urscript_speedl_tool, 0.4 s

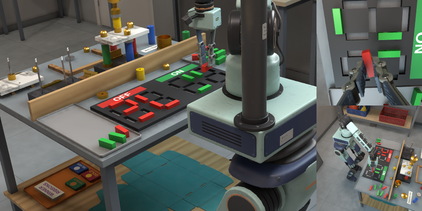R 113 663 1714, 0 100 1, -83 0 56, 15. Base. Camera 750, -4 43 90, 100 8 0

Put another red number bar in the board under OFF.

speedl(in_tool([0.234, 0.066, 0.001, 0.01, -0.01, 0.24]), a=5)
rq_move(239)
set_base([0.000, 0.000, 0.000])
